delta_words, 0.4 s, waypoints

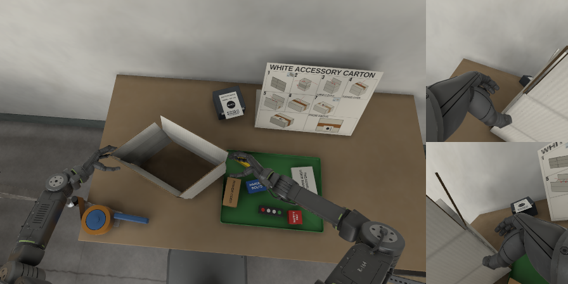R 66 914 220, -93 37 -4, -3 4 100, 54, tips 12 6 104, 18 73 105, 3 73 105, -11 74 102, -23 74 92. L -355 917 246, 90 42 8, 11 -4 -99, 55, tips 13 -5 104, 18 -73 105, 3 -73 105, -11 -73 102, -22 -72 92. Base. Camera 1066, 0 95 32, 100 0 0

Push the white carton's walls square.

R left 3 down 8 tipaway 2 ccw 2 tipright 3t500500500i500500500r500500500l500502499 L right 6 down 4 near 8 tipaway 2 cw 3 tipleft 1 close 1t500500500i500500500m500500500r500500500l499497499 B500500500
